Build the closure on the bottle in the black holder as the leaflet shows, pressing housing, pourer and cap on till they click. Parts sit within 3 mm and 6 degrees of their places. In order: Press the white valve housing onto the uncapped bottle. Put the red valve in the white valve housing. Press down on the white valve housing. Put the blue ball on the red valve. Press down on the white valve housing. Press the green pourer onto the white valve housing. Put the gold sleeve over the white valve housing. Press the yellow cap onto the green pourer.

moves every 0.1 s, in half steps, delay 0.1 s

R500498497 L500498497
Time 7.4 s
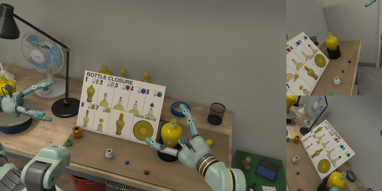C536 R533646407449508586586493551142t500418647i571541647m429541647e585707347 L422665454599508509511468406142t500582647i571459647m429459647e358730447

B501500504
B504501514
B508502528
L500498500 B512504541
B515505552
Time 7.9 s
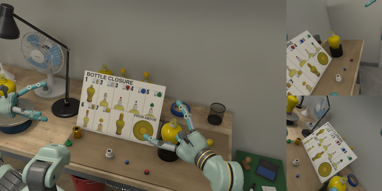C536 R530646413444508583583493556142t500418647i571541647m429541647e586707354 L416665453599508514516468407142t500582647i571459647m429459647e355730445

B517506562
B519506569
B521507573
B521507575
B520507574
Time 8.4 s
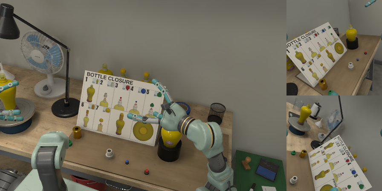C536 R513646441426508567566493575142t500418647i571541647m429541647e582707396 L392665453592508538538468413142t500582647i571459647m429459647e336730430

B519507569
B518506562
B515505553
B512504542
B508503529
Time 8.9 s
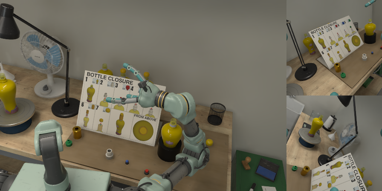C536 R490647463412508548547493588142t500418647i571541647m429541647e567707436 L370665446581508558557468425142t500582647i571459647m429459647e321730409

B504501515
hold
hold
hold
hold
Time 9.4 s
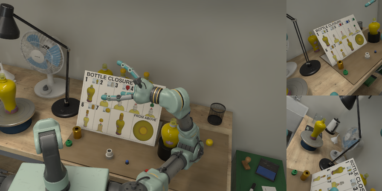C536 R486646466411508544544493590142t500418647i571541647m429541647e563707445 L367665444578508562560468427142t500582647i571459647m429459647e318730404

hold
hold
hold
hold
R504498498501500496500t500505500i496498500m504498500
R504498498499500489500t500512500i490494500m510494500
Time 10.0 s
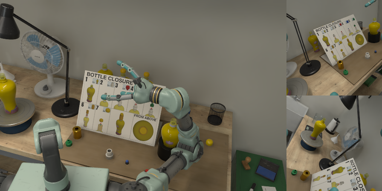C536 R486646466411508544544493590142t500418647i571541647m429541647e563707445 L367665444578508562560468427142t500582647i571459647m429459647e318730404

R504500501496500482500i490494500m510494500
R504500501497498475500t500509499i491495499m509495499
R505504504494498468500t500506500i491495500m509495500
R505506504492498461500t500505500i490495500m510494500
R502512504489498459500t500506500i490494500m510494500
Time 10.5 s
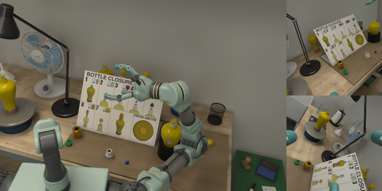C536 R487647467412522543541489590117t500433647i557533647m443533647e566698444 L367665444578508562560468427142t500582647i571459647m429459647e318730404

R497518500486498459500t500507500i490494500m510494500
R493524500485498461500t500508500i490494500m510494500
R490528500485498461500t500508500i490494500m510494500
R489532501482500461500t500508500i490494500m510494500
R487534500482500461500t500508500i490494500m510494500
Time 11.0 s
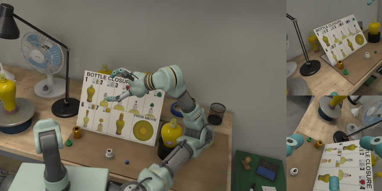C536 R486653468424552537536486592087t500443647i542524647m458524647e567682442 L367665444578508562560468427142t500582647i571459647m429459647e318730404

R487536500485498461500t500509500i489494500m511494500
R486538499485496461500t500511500i489494500m511494500
R486538499488492460500t500512500i489494500m511494500e469456511
R486540499490490460500t500512500i495497500m505497500e466456512
R488542499492486461500t500512500i496497500m504497500e466462512
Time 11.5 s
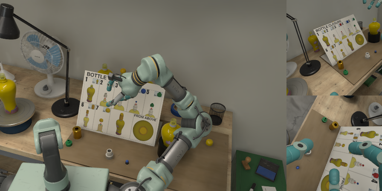C536 R483662468443577528530488595053t500458647i527516647m473516647e562670443 L367665444578508562560468427142t500582647i571459647m429459647e318730404

R488544499492484461500t500512500
R488550499494482462500t500509497i486492494m514492494
R487556500492480464500t500503500i499499500m501500500
R487574500492478464500t500501500
R487592500491478466500
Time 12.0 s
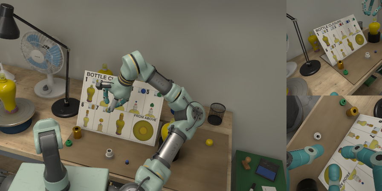C536 R480674468466593517513487598027t500474645i517510644m483510644e555662445 L367665444578507562560468427142t500582647i571459647m429459647e318730404

R490610500490482470500
R492620501492486474500i501501500e478548531
R494624501491490478500e480562533
R496626502493492482500
R496624502494494485500
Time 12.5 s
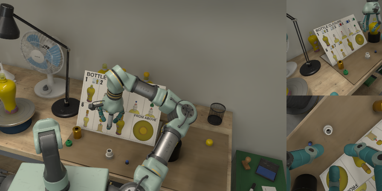C536 R478699469487599507498493600036t500474646i522513647m478513647e549668451 L367665444578508562560468427142t500582647i571459647m429459647e318730404

R497624500494494485500
R497620500494494488500
R498612499496496489500e488566516
R500588500496498492500e487558513
R501562498
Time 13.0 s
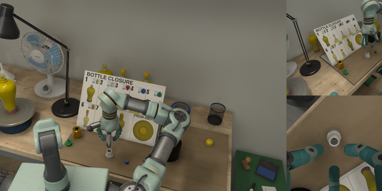C536 R477726469498600501493498600036t500474646i523513647m478513647e546683456 L367665444578508562560468427142t500582647i571459647m429459647e318730404

R501532498
R501514498500498500500
hold
hold
hold
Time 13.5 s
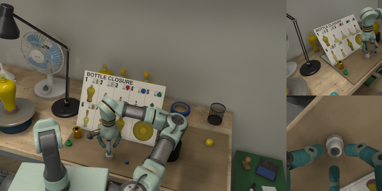C536 R477735470500600500492500600036t500474646i523513647m478513647e546689457 L367665444578507562560468427142t500582647i571459647m429459647e318730404

hold
R502496497
R504494495
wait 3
R503518500
R502538501500502500500
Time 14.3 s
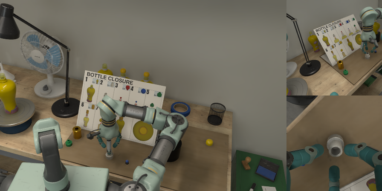C536 R478735469500600500492500600036t500474646i523513647m478513647e546688457 L367665444578507562560468427142t500582647i571459647m429459647e318730404

R503546500
R501536498t500503500i496498500m504498500
R501520498t500504500m505497500
R501510498t500504500i496498500
Rt500504501i495497500m505497500
